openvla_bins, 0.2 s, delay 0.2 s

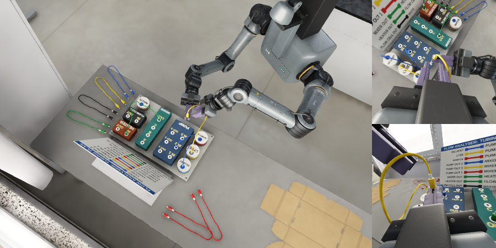R 7 -36 1481, -16 89 -42, -99 -16 3, 4. L 49 -56 1407, -60 26 76, 16 -89 43, 24. Base. Camera 2249, 4 -42 -91

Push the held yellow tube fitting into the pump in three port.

128 128 128 128 128 128 0 128 128 128 128 128 128 65 128 128 128
